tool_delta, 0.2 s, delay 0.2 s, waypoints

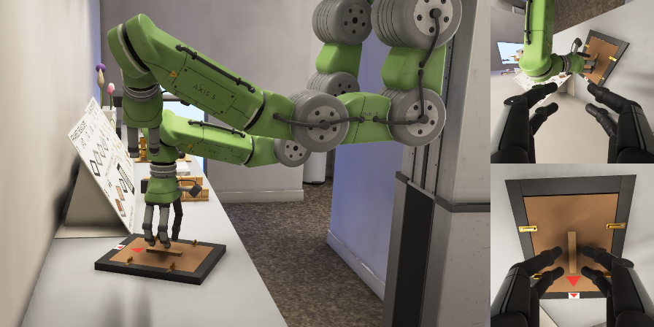R -172 455 1175, 0 100 0, -25 0 -97, 28, tips 19 -22 146, 18 22 147, -18 22 146, -18 -22 146. L -183 188 1012, -9 68 73, 9 73 -67, 45, tips 18 30 146, 18 -30 147, -18 -31 147, -18 30 147. Base. Camera 510, 1 23 97, 100 -4 0

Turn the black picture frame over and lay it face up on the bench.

R499500524500500500499t500500500i500499500m500499500r500501500 L500500499500500500501t500500500i500499500m500500500r500500500 B500500500
